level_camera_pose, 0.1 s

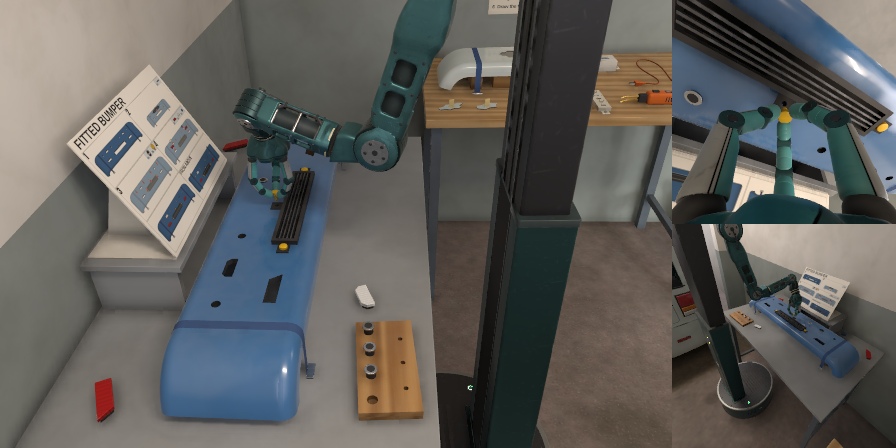R -180 686 1161, 1 100 0, -10 0 -99, 12, tips 0 -14 152, 14 8 152, -12 7 152. Base. Camera 845, -3 56 83, 100 6 0
R455671540501600500490500401012t500500500i500500500m500500500 B500500500

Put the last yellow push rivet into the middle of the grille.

R455673541502600500490500401000t500512494i485490491m516490490
